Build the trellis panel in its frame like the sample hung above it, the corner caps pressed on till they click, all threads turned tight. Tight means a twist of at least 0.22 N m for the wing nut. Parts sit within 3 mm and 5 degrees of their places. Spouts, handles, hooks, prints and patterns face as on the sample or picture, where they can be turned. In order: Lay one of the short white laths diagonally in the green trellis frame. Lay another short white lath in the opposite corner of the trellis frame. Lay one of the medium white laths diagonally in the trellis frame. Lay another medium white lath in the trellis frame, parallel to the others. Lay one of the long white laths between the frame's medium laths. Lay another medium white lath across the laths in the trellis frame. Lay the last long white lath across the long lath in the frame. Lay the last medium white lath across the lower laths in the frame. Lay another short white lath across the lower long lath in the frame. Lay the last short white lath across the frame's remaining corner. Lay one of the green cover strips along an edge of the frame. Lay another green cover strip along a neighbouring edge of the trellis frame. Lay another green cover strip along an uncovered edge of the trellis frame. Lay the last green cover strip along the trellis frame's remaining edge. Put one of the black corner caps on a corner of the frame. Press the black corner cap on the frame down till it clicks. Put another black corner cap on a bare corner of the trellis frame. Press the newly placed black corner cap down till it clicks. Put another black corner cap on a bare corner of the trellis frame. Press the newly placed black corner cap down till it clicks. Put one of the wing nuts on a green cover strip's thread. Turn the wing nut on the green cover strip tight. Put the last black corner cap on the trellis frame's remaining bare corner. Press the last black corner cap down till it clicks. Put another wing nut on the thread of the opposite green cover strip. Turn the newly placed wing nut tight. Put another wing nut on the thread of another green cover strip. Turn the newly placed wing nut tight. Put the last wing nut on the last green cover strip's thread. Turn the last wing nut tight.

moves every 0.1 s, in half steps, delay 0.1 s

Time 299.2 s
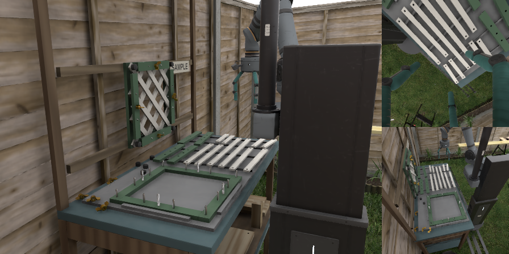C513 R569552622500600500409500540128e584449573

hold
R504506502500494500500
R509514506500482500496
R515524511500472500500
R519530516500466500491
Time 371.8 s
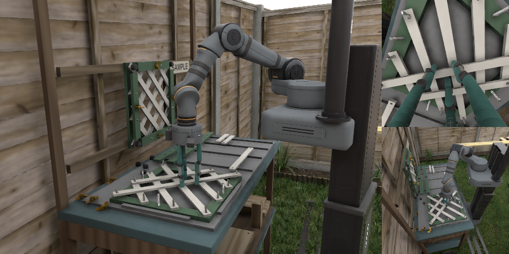C513 R498604514500600500437500422048e531485530

hold
R500488500
R504474505
R517462520500494500500
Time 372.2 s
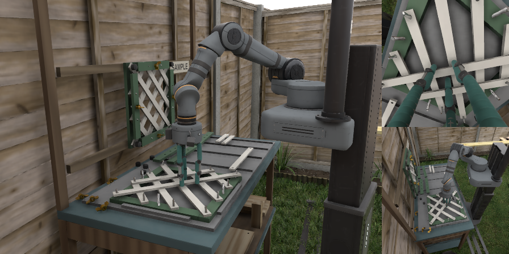C513 R498603514500600500437500422048e532485531

R532458541500488500500
R547470562500482500500
R561488577499478498500
R566498581500476497500
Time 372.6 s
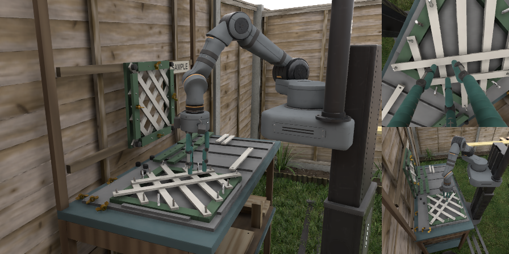C513 R506596524500600500446500416048e539476537

R564500582502474499500
R566500583502474499500
R567500582500476497500
R566500581500476497500e542486548
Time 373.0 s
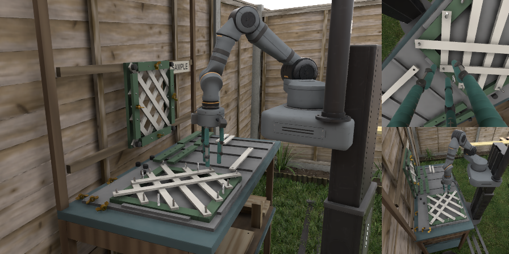C513 R521595542500600500464500407048e548470547

R564500582500476500500
R567500582500476500500
R566500583502476499503
R563500583502476499500
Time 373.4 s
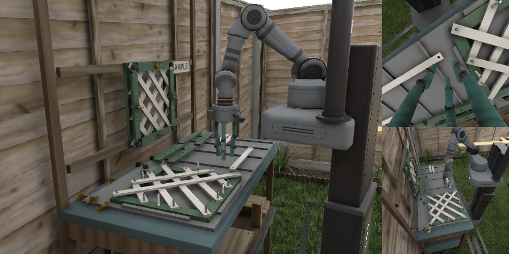C513 R535595561500600500481499402048e557467559

R566500583502474499500
R567500582502474499500
R563500580502476499500
R555506572502478499500
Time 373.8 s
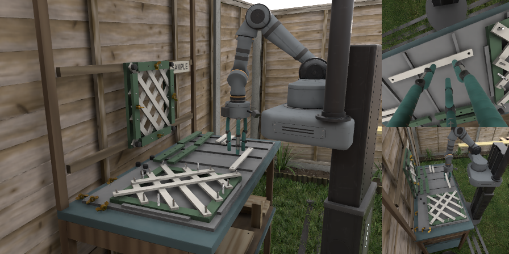C513 R550595579499600500500500400051e566465572

R544512557502482499500e529510543
R526520533502490499500e513518528
R508524511
R498516501
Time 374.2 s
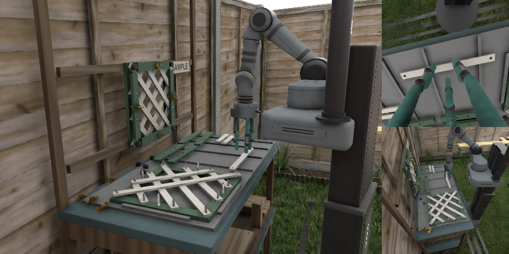C513 R558599589500600500511500401051e571468582

hold
hold
hold
R500508500
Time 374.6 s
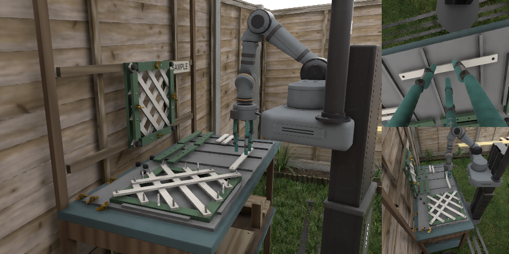C513 R557600589500600500511500401051e570469582

R498518501499500498500
R498526501
R498528501
R500524500
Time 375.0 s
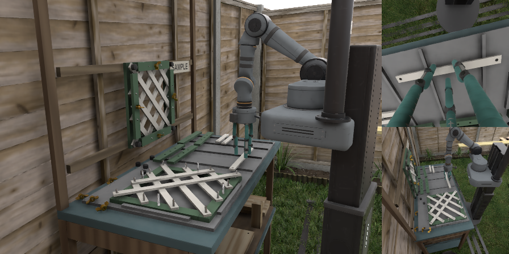C513 R557604589501600500511500401051e568472583

R502518499
R502510499
hold
hold
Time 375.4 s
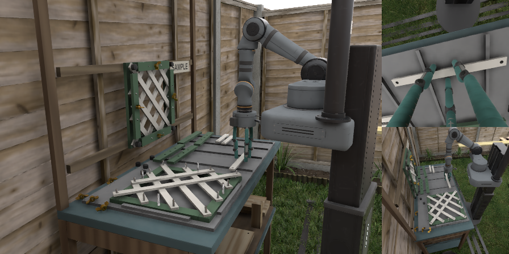C513 R557608589501600500511500401051e566476584

R500500500500500500460
R500500500500500500460
R500500500500500500460
R500500500500500500460
R500500500500500500462
